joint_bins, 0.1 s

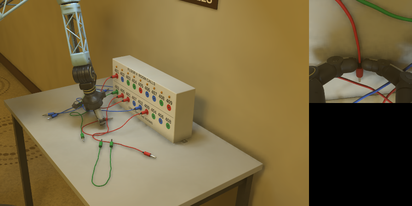R joints -16 55 -22 125 -54 -23 -28, 625 -18 4, 27 4 -96, 4 100 6, 6, tips 0 -17 156, 30 125 156, 0 12 160, -30 122 159. Torso joints 663. Base. Camera 136 -1589 888, 40 81 -43, 90 -43 3

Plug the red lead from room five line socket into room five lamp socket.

128 128 128 128 128 128 128 9 128 125 127 128 128 128 128 130 129 128 128 128 128 128 128 128
